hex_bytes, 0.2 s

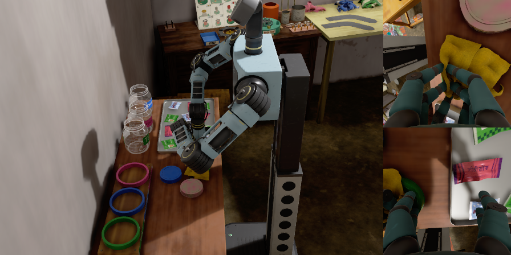R -35 1236 1538, -1 100 6, 2 -6 100, 112, tips 19 -66 131, 19 66 131, -19 66 131, -19 -66 131. L -13 1236 1429, 43 90 -1, -90 43 2, 0, tips 17 4 131, 19 -11 131, -19 -3 128, -19 11 127. Base. Camera 1272, -3 59 81, 100 6 0

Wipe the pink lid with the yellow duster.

8008008008008008000008008008008008008008008008008008008007FD941764800800800FFF800800800800800800800800800800800800800800800
